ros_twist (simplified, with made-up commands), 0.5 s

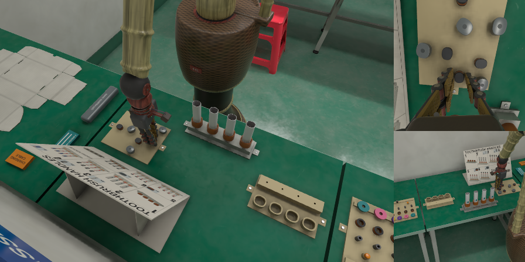R 581 34 33, 0 0 -100, -98 -19 0, 25. Base. Camera 895 424 787, -47 -29 -84, -50 86 -2

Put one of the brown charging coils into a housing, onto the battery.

twist: {linear: {x: 0.000, y: 0.000, z: 0.000}, angular: {x: 0.00, y: 0.00, z: 0.00}}
gripper: {position: 0.009}
cmd_vel: {linear: {x: 0.000, y: 0.000}, angular: {z: 0.000}}
